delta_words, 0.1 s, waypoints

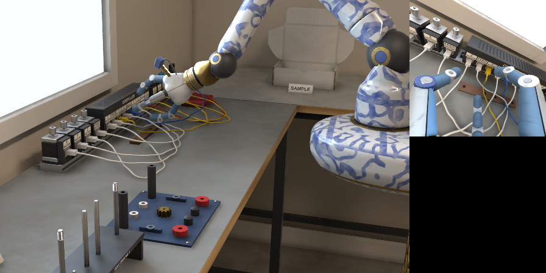R -155 421 1581, -82 51 25, 33 8 94, 70, tips 0 -43 147, 37 21 146, -37 21 146. Base. Camera 527, 1 31 95, 100 -2 0

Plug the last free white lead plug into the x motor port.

R right 12 away 28 tipnear 4 cw 2 tipleft 2 open 1t500500500i500500500m500500500 B500501500
